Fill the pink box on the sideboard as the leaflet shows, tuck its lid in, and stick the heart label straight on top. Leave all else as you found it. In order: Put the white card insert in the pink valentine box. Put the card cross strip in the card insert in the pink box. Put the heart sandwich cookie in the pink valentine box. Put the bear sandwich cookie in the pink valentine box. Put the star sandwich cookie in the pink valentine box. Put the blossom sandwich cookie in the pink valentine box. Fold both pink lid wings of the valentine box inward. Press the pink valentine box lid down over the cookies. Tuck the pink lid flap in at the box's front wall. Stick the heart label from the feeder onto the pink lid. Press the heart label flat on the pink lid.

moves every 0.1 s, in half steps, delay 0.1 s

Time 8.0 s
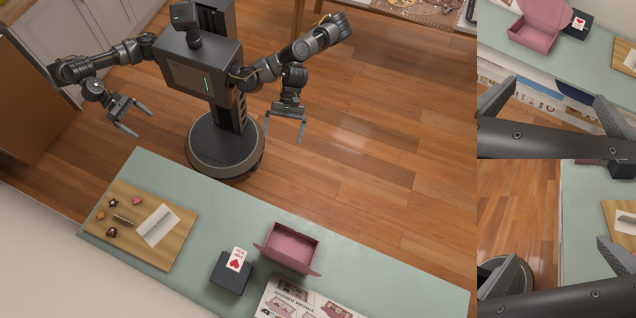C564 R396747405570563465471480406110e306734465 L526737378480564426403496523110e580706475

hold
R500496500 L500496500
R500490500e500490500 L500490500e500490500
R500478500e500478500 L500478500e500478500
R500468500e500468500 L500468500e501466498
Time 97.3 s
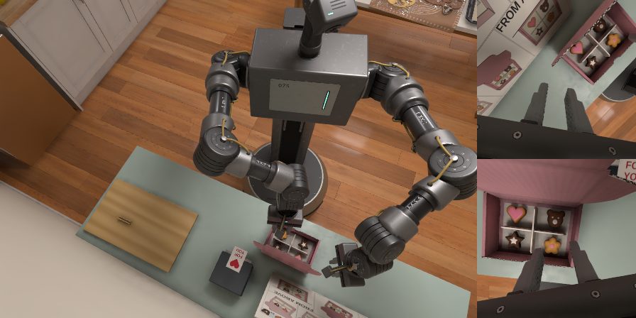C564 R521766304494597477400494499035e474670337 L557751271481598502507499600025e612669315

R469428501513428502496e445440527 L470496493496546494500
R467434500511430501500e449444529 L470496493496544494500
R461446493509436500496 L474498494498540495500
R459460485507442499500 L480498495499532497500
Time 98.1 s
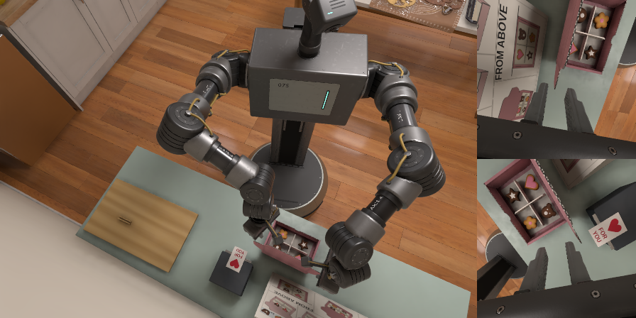C564 R506749299509599490435498424027e456658345 L550750269488599506545500589025e595667317

R468502474502460496500
R473504478502468496500
R484504486501480498500
hold
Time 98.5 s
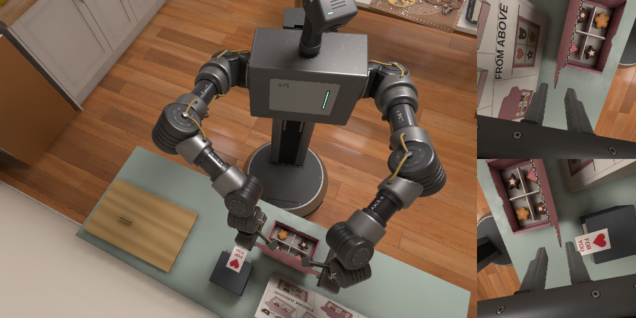C564 R500750294513599494454501411027e454659345 L550750269488599506545500589025e595667317

hold
hold
hold
R500514500 L497514501
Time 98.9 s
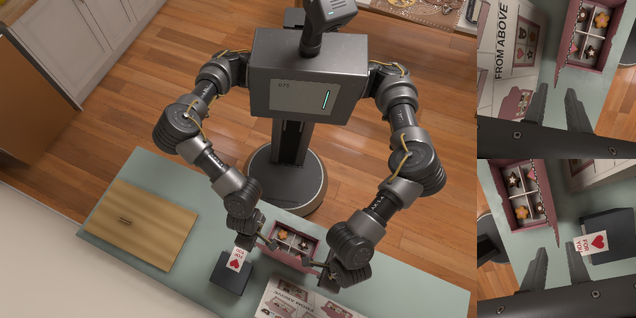C564 R501750294513599494455500411027e455659345 L550750269488599506545500589025e595667317

R504530497 L495530502
R506542496 L495542502
R507542494 L495544502
R505540498 L496540503
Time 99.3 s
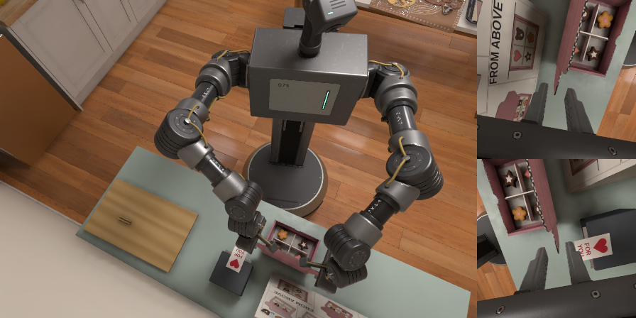C564 R501756294513599494455501411027e455662343 L549756269488599506545500589025e595670316

R505532498 L496530503
R502518501 L496518503
R500506500
hold
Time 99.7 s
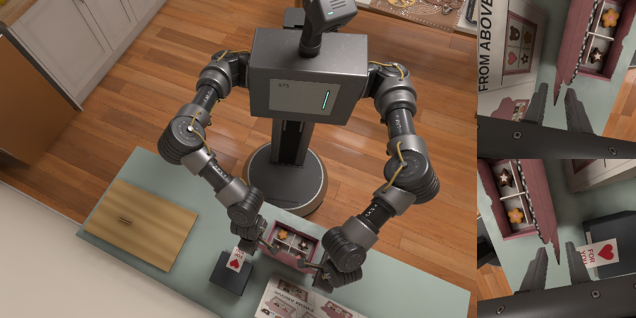C564 R502762293513599494455500411027e456667341 L548762270488599506545500589025e595674314

R500500500498500499481 L500498500502500501482
hold
R500500500500500500500 L500500500500500500500
hold
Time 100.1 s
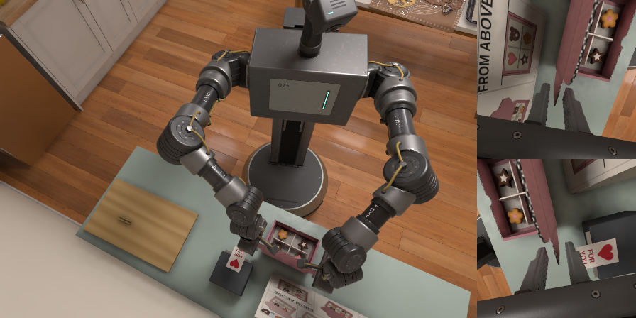C564 R502762293513599494455500411011e456667342 L548762270488599507545499589006e595674314

hold
hold
R502498501500502500500 L502498501500498500500
R501498503500510500500 L501500503500490500500
R502500505500520500500 L502500505500480500500
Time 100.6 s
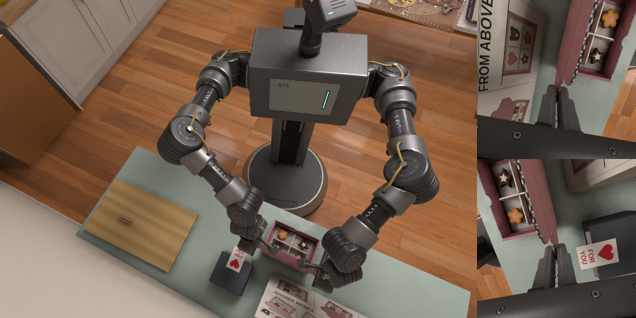C564 R502762293513599494454500411005e456667341 L549762270488599506544500590005e595674314

R504500506500530500500 L503500508500470500500
R506500507500536500500e500500500 L503498508500464500500
R506500507500540500500e502498501 L503500508500460500500
R506500507500540500500 L501500507500460500500
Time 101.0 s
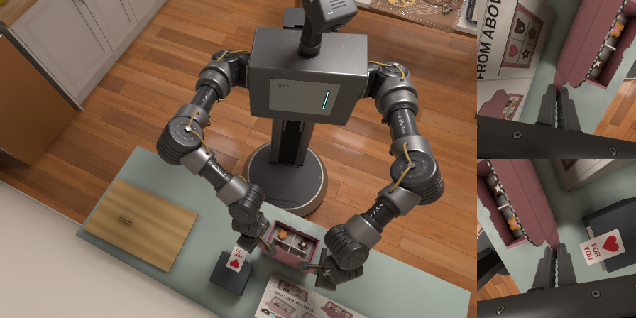C564 R503762294511599491438500421005e455667342 L549762271487599504527500596005e599675314

R506498507503540504497 L500500509499460497500
R506500505505540504500 L500500509501460494500
R509500504506540505500 L500500509500460491500
R506500505509540504506 L500500509501460489500
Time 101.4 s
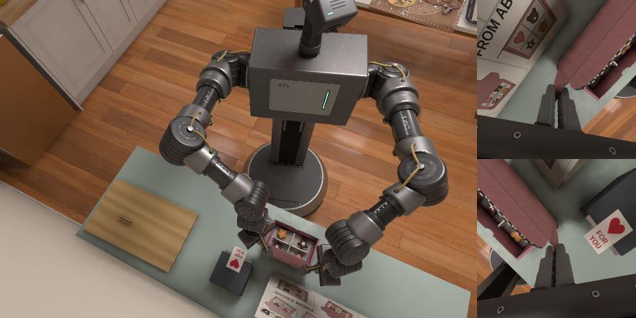C564 R504762296506599490416500445001e458668340 L549762273489599500495500600006e601676313

R506500505511538505500 L499500511502462490500
R506500505511538505500 L498500508502462490500
R509500504512540503500 L498500508502460490500
R511500505510540502500 L496500509504460491500e466494506
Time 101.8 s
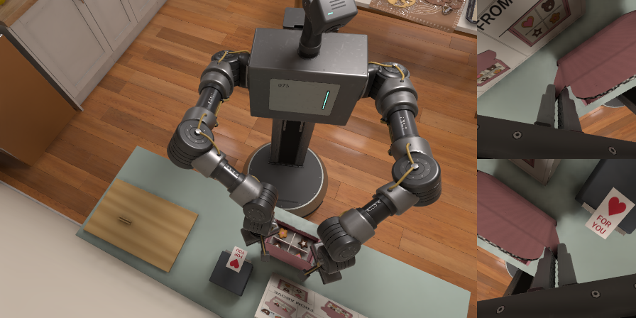C564 R505762297501600497405500470006e463669339 L549762275497600499468500595006e597676314

R510500502510540502500 L496500509505460489500e460488510
R510500502511538501495 L496500509505462489495
R508500502511538501500 L496500509506462492500e465496508
R508500502509538500500 L497500507505460494500
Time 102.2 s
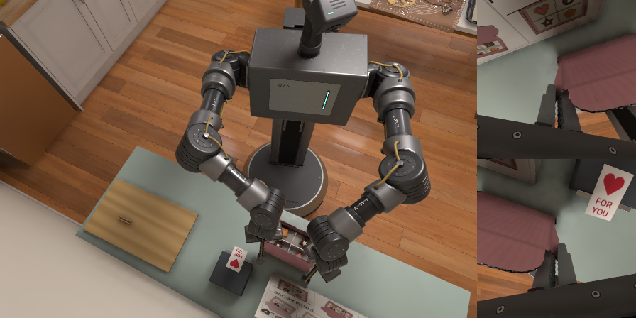C564 R508761297501600504400501498001e468672337 L548762277503600503443500582001e589675316

R506500501507540499500 L499500506503460493500
R506502501506542501500 L497500505503458495500e482500505
R507502499504542502500e509498500 L495502506501458498500
R509502500502540501500 L495502506498460499500
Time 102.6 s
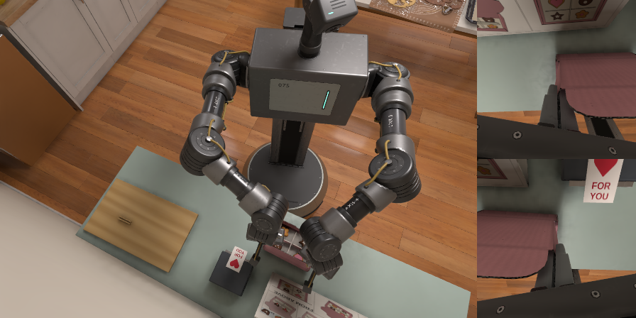C564 R509761297503600508404501526001e469674337 L547761278505600507422500562001e586675316

R510502502496538503500 L496502509495462502500
R511504505489536504500 L499504511491464505500
R514508513479526508500 L503508517481474511500
R515510520470516512500e494490504 L509512522473484516500
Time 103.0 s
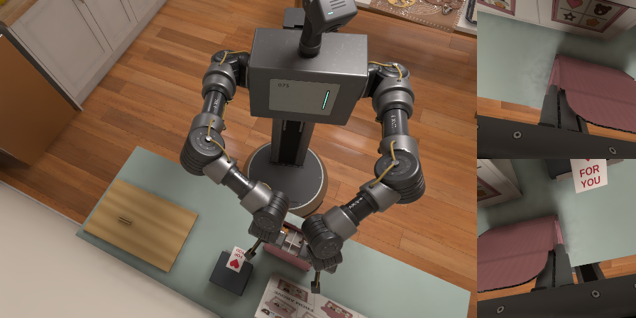C564 R511762298502600502414501550001e467674337 L546762280501600503408500540001e595676314

R515516525465506517500e507486503 L512516526466494520500
R515518525464502516500 L513518524465498519500
R513522524464498516500e537492497 L513522524465502519500
R511526523465498517500e560484500 L511524523465502517500
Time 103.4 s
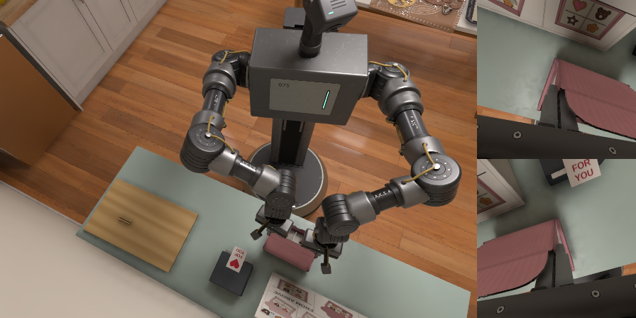C564 R514764302490597477416504554001e471671337 L549764285489597478407497535001e614677313

R509528522466496520500e578490499 L510528520465504517500
R508532521468492520500e585506498 L511530519465508514500
R505534518470492521500e593514500 L508532515465510512500
R504534515471492519500e611514508 L507532514467508509500
